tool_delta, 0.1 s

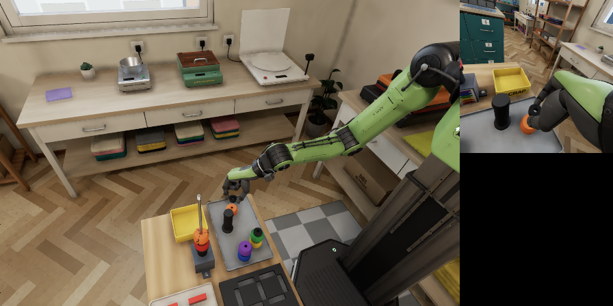R 45 724 528, -15 94 -30, -91 -2 40, 13, tips 16 27 124, 15 66 125, 6 44 66, -10 42 59. Base. Camera 815, 3 69 72, 100 -5 0

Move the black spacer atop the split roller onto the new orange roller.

R490499525501500498487t500504499i500495499m500501500r500500500 B500500500
